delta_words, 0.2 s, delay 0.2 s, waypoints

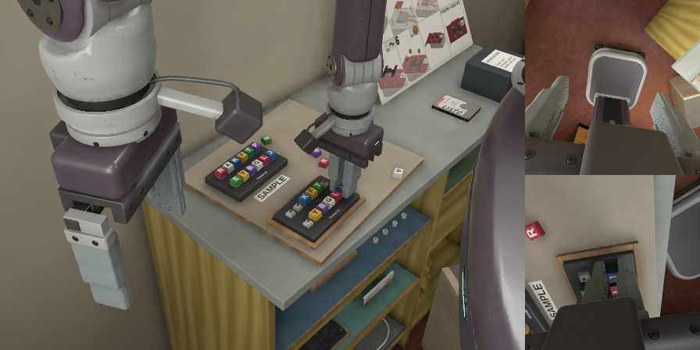R 119 643 724, 0 100 0, 77 0 -64, 14. L -105 357 335, 0 100 0, 30 0 96, 94. Camera 686, -1 65 76, 100 2 0

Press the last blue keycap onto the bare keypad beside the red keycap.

R down 2 near 2 tipright 1 open 10 L left 1 away 1 tipaway 0
